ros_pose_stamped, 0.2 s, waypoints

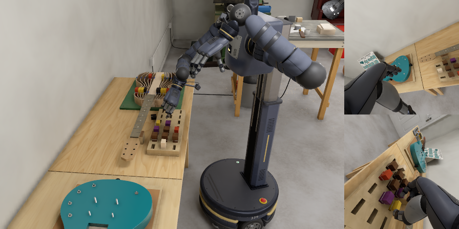R 488 58 105, 39 -15 -91, 34 94 -1, 21, tips 15 22 125, 15 71 125, 7 44 74, -10 40 66, -22 39 60. L 399 383 462, 0 0 -100, -100 0 0, 96, tips 15 12 123, 21 -106 124, 4 -106 125, -13 -107 122, -28 -104 102. Base. Camera 739 1315 877, -18 -84 -52, -97 23 -3
right_pose: {position: {x: 0.4882, y: 0.0584, z: 0.1050}, orientation: {x: 0.170, y: 0.962, z: -0.042, w: 0.212}}
right_gripper: {position: 0.0208}
right_thumb: {thumb_x: 0.0149, thumb_y: 0.0217, thumb_z: 0.1246}
right_index: {index_x: 0.0150, index_y: 0.0712, index_z: 0.1250}
right_middle: {middle_x: 0.0066, middle_y: 0.0438, middle_z: 0.0741}
right_ring: {ring_x: -0.0101, ring_y: 0.0403, ring_z: 0.0658}
right_little: {little_x: -0.0216, little_y: 0.0391, little_z: 0.0597}
left_pose: {position: {x: 0.3991, y: 0.3829, z: 0.4625}, orientation: {x: 0.706, y: -0.708, z: -0.001, w: 0.001}}
left_gripper: {position: 0.0960}
left_thumb: {thumb_x: 0.0150, thumb_y: 0.0120, thumb_z: 0.1231}
left_index: {index_x: 0.0211, index_y: -0.1057, index_z: 0.1242}
left_middle: {middle_x: 0.0040, middle_y: -0.1062, middle_z: 0.1253}
left_ring: {ring_x: -0.0125, ring_y: -0.1069, ring_z: 0.1215}
left_little: {little_x: -0.0281, little_y: -0.1044, little_z: 0.1022}
base: {forward: 0.0000, left: 0.0000, turn_left: 0.000}

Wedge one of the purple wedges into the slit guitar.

right_pose: {position: {x: 0.4896, y: 0.0710, z: 0.0859}, orientation: {x: 0.169, y: 0.962, z: -0.039, w: 0.213}}
right_gripper: {position: 0.0205}
right_thumb: {thumb_x: 0.0148, thumb_y: 0.0210, thumb_z: 0.1243}
right_index: {index_x: 0.0148, index_y: 0.0714, index_z: 0.1250}
right_middle: {middle_x: 0.0066, middle_y: 0.0438, middle_z: 0.0747}
right_ring: {ring_x: -0.0102, ring_y: 0.0405, ring_z: 0.0658}
right_little: {little_x: -0.0211, little_y: 0.0390, little_z: 0.0604}
left_pose: {position: {x: 0.3990, y: 0.3817, z: 0.4631}, orientation: {x: 0.706, y: -0.708, z: -0.001, w: 0.001}}
